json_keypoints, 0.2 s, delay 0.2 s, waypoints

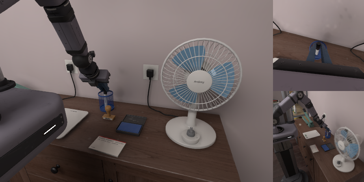R 1 598 122, -7 67 -73, 99 12 1, 19. Camera 397 -106 452, -27 88 -40, 96 29 -1
{"arm": {"points": [10.1, 517.0, 210.3, -18.3, 595.7, 122.0, 20.8, 600.2, 122.3]}}

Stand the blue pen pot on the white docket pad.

{"arm": {"points": [10.2, 517.1, 210.7, -56.1, 591.4, 122.4, 58.3, 604.5, 122.6]}}
